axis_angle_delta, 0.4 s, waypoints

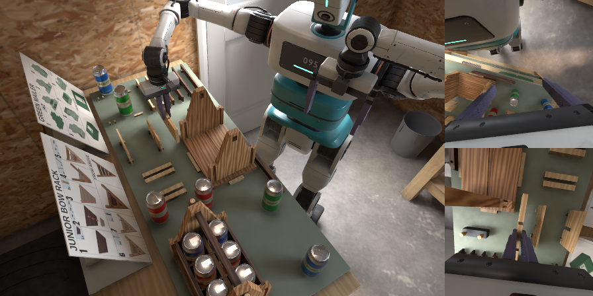R 394 -417 114, 0 0 -100, 91 -41 0, 11. L 273 137 334, 0 0 -100, 0 100 0, 128. Base. Camera 945 258 967, -50 -37 -78, -60 80 0

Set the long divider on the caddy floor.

right position: 0.7 3.4 8.1; rotation: -0.06 0.06 1.00 4.2; gripper: 0.0
left position: 0.0 0.0 0.0
base: 0.0 0.0 0.0
